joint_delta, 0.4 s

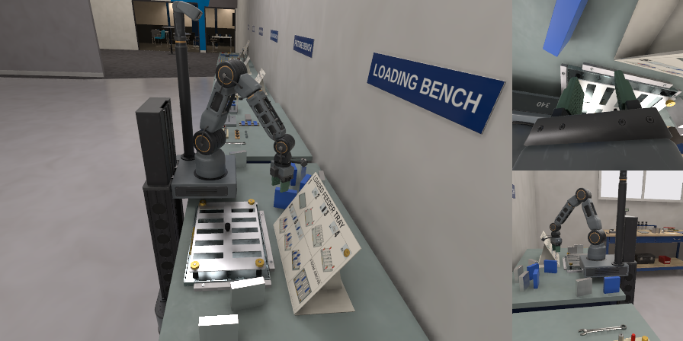R joints 30 14 128 -1 39 125, 361 -173 168, -1 0 -100, 44 -90 0, 50. Torso joints 589. Base. Camera 147 -1170 779, 10 88 -47, 100 -8 4

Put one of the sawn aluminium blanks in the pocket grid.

R345577380508541460500 B500500500
